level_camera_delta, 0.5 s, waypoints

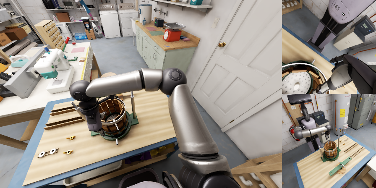R -173 424 202, 1 92 39, 5 39 -92, 61, tips 13 -10 103, 13 89 104, 5 37 67, -8 34 55. Base. Head -16 47. Camera 1499, 0 73 68, 100 0 0

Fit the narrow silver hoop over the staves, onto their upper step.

R500481500t500500500i500500500m500499496r500500500 B500500500
